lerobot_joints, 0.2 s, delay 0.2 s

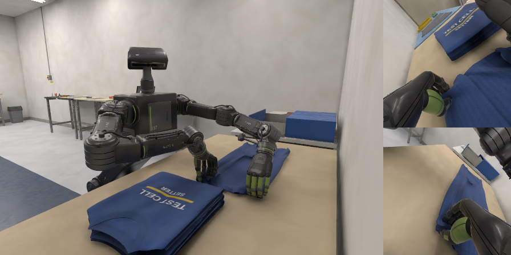R joints 75 47 -83 116 95 -57 -27, 376 -71 818, -1 0 -100, 0 100 0, 14, tips 14 31 125, 21 59 126, 4 61 125, -13 63 121, -28 65 109. L joints 84 -2 -88 34 -63 66 118, 589 -70 815, -1 0 -100, 0 100 0, 4, tips 17 -43 120, 21 -61 124, 4 -63 124, -12 -61 121, -28 -63 110. Torso joints 311. Base. Camera 796 -798 1202, -53 82 -21, 84 54 0
{"right_j1.pos": 74.9, "right_j2.pos": 47.2, "right_j3.pos": -82.6, "right_j4.pos": 115.9, "right_j5.pos": 95.3, "right_j6.pos": -57.3, "right_j7.pos": -26.6, "right_grip.pos": 15, "right_thumb_x.pos": 14.3, "right_thumb_y.pos": 31.0, "right_thumb_z.pos": 124.6, "right_index_x.pos": 21.2, "right_index_y.pos": 59.4, "right_index_z.pos": 125.6, "right_middle_x.pos": 4.0, "right_middle_y.pos": 60.9, "right_middle_z.pos": 125.3, "right_ring_x.pos": -12.6, "right_ring_y.pos": 62.7, "right_ring_z.pos": 121.4, "right_little_x.pos": -27.8, "right_little_y.pos": 65.2, "right_little_z.pos": 109.4, "left_j1.pos": 83.6, "left_j2.pos": -1.7, "left_j3.pos": -88.3, "left_j4.pos": 34.0, "left_j5.pos": -62.8, "left_j6.pos": 66.0, "left_j7.pos": 117.8, "left_grip.pos": 4, "left_thumb_x.pos": 16.7, "left_thumb_y.pos": -43.3, "left_thumb_z.pos": 119.8, "left_index_x.pos": 21.4, "left_index_y.pos": -61.4, "left_index_z.pos": 124.0, "left_middle_x.pos": 3.8, "left_middle_y.pos": -62.7, "left_middle_z.pos": 124.2, "left_ring_x.pos": -12.5, "left_ring_y.pos": -60.7, "left_ring_z.pos": 121.4, "left_little_x.pos": -27.9, "left_little_y.pos": -62.5, "left_little_z.pos": 109.5, "t1.pos": 311.3, "forward.pos": 0.0, "left.pos": 0.0, "turn_left.pos": 0.0}

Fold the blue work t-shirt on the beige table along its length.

{"right_j1.pos": 75.1, "right_j2.pos": 46.0, "right_j3.pos": -83.3, "right_j4.pos": 115.5, "right_j5.pos": 94.7, "right_j6.pos": -56.7, "right_j7.pos": -25.7, "right_grip.pos": 0, "right_thumb_x.pos": 15.5, "right_thumb_y.pos": 32.9, "right_thumb_z.pos": 123.9, "right_index_x.pos": 21.3, "right_index_y.pos": 49.6, "right_index_z.pos": 125.0, "right_middle_x.pos": 4.0, "right_middle_y.pos": 53.3, "right_middle_z.pos": 125.3, "right_ring_x.pos": -12.6, "right_ring_y.pos": 54.7, "right_ring_z.pos": 121.4, "right_little_x.pos": -27.9, "right_little_y.pos": 55.3, "right_little_z.pos": 109.5, "left_j1.pos": 83.6, "left_j2.pos": -1.4, "left_j3.pos": -88.2, "left_j4.pos": 34.2, "left_j5.pos": -62.8, "left_j6.pos": 66.1, "left_j7.pos": 117.7, "left_grip.pos": 0, "left_thumb_x.pos": 18.8, "left_thumb_y.pos": -62.3, "left_thumb_z.pos": 111.3, "left_index_x.pos": 20.0, "left_index_y.pos": -45.2, "left_index_z.pos": 118.7, "left_middle_x.pos": 4.4, "left_middle_y.pos": -52.0, "left_middle_z.pos": 120.9, "left_ring_x.pos": -12.5, "left_ring_y.pos": -56.8, "left_ring_z.pos": 121.5, "left_little_x.pos": -27.4, "left_little_y.pos": -58.1, "left_little_z.pos": 109.5, "t1.pos": 311.1, "forward.pos": -0.1, "left.pos": 0.1, "turn_left.pos": 0.0}
